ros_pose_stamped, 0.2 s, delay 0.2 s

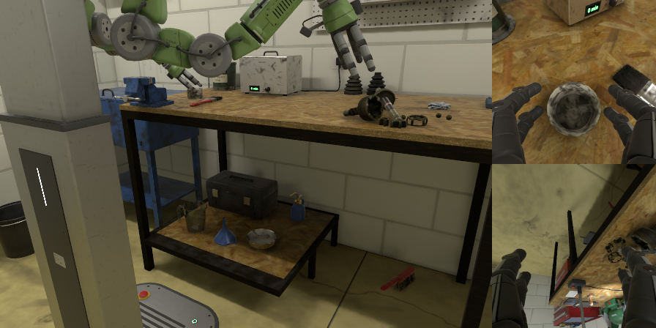R 323 -565 889, 23 -35 -91, 90 42 7, 126, tips 18 -74 147, 18 74 147, -18 74 147, -18 -74 147. L 770 336 758, 56 -42 -71, -60 -80 0, 91, tips 18 54 147, 18 -53 147, -18 -53 147, -18 53 147. Camera -532 -799 942, 79 52 -33, 54 -84 -3
right_pose: {position: {x: 0.3225, y: -0.5649, z: 0.8886}, orientation: {x: 0.529, y: 0.820, z: -0.087, w: 0.199}}
right_gripper: {position: 0.1261}
right_thumb: {thumb_x: 0.0184, thumb_y: -0.0739, thumb_z: 0.1467}
right_index: {index_x: 0.0184, index_y: 0.0737, index_z: 0.1467}
right_middle: {middle_x: -0.0184, middle_y: 0.0737, middle_z: 0.1467}
right_ring: {ring_x: -0.0184, ring_y: -0.0737, ring_z: 0.1467}
left_pose: {position: {x: 0.7696, y: 0.3364, z: 0.7580}, orientation: {x: 0.877, y: -0.292, z: 0.362, w: 0.122}}
left_gripper: {position: 0.0915}
left_thumb: {thumb_x: 0.0184, thumb_y: 0.0544, thumb_z: 0.1468}
left_index: {index_x: 0.0184, index_y: -0.0530, index_z: 0.1469}
left_middle: {middle_x: -0.0184, middle_y: -0.0531, middle_z: 0.1469}
left_ring: {ring_x: -0.0184, ring_y: 0.0530, ring_z: 0.1469}

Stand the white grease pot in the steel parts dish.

right_pose: {position: {x: 0.3223, y: -0.5649, z: 0.8886}, orientation: {x: 0.530, y: 0.820, z: -0.087, w: 0.199}}
right_thumb: {thumb_x: 0.0184, thumb_y: -0.0738, thumb_z: 0.1467}
right_ring: {ring_x: -0.0184, ring_y: -0.0736, ring_z: 0.1467}
left_pose: {position: {x: 0.7756, y: 0.3322, z: 0.7474}, orientation: {x: 0.877, y: -0.291, z: 0.363, w: 0.120}}
left_gripper: {position: 0.0801}
left_thumb: {thumb_x: 0.0184, thumb_y: 0.0512, thumb_z: 0.1468}
left_index: {index_x: 0.0184, index_y: -0.0471, index_z: 0.1470}
left_middle: {middle_x: -0.0184, middle_y: -0.0471, middle_z: 0.1470}
left_ring: {ring_x: -0.0184, ring_y: 0.0471, ring_z: 0.1470}
